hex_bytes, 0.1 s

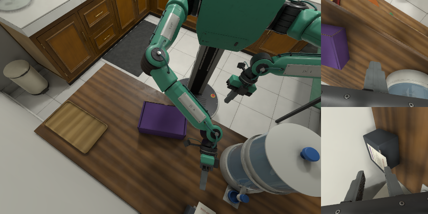R 188 670 1, -17 41 -90, 28 89 35, 37. L 342 619 362, -28 93 -24, 94 22 -27, 0. Base. Camera 806, 2 89 46, 100 -3 0

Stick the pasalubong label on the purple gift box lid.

7D18658938737B17A2AA0800800800800800800FF0800800800
